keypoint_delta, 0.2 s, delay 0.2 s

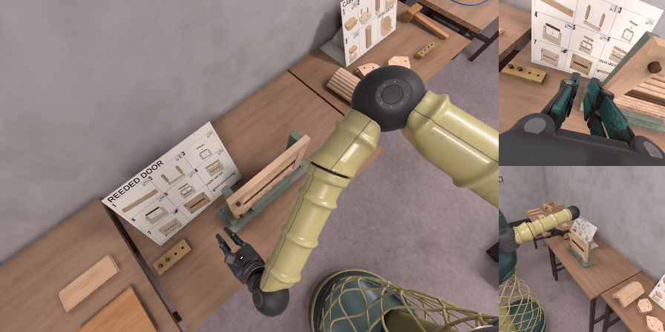R -93 758 75, -54 58 61, 75 0 66, 18. Base. Camera 952, -3 92 39, 100 3 0

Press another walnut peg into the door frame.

R416546475493493501493494502 B500500500
